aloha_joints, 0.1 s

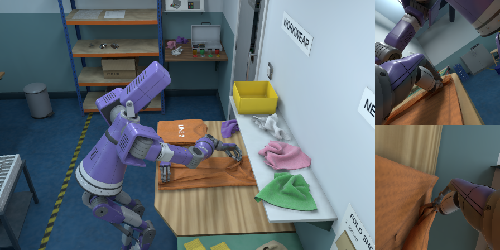R joints 86 9 -82 55 -9 -79 34, 687 -159 840, 22 -84 -49, 97 21 7, 0, tips 14 44 123, 23 53 126, 3 48 125, -13 47 122. L joints 47 33 -67 102 125 -54 -99, 217 -88 812, -32 -69 -65, 28 59 -76, 0, tips 16 -38 124, 21 -51 125, 6 -51 125, -13 -47 121. Torso joints 421. Base. Camera -313 -1389 2141, 39 73 -56, 89 -46 1
[0.824, 0.577, -1.162, 1.782, 2.174, -0.937, -1.729, 0.00, 0.016, -0.038, 0.124, 0.021, -0.051, 0.125, 0.006, -0.051, 0.125, -0.013, -0.047, 0.121, 1.504, 0.152, -1.428, 0.960, -0.149, -1.373, 0.592, 0.00, 0.014, 0.044, 0.123, 0.023, 0.053, 0.126, 0.003, 0.048, 0.125, -0.013, 0.047, 0.122, 0.421, 0.000, 0.000, 0.000]

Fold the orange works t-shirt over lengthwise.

[0.823, 0.578, -1.161, 1.782, 2.175, -0.938, -1.729, 0.00, 0.021, -0.079, 0.101, 0.019, -0.027, 0.112, 0.005, -0.038, 0.118, -0.013, -0.047, 0.121, 1.505, 0.148, -1.429, 0.955, -0.150, -1.374, 0.589, 0.00, 0.021, 0.081, 0.101, 0.017, 0.023, 0.111, 0.005, 0.038, 0.119, -0.013, 0.048, 0.122, 0.421, 0.000, 0.000, 0.000]
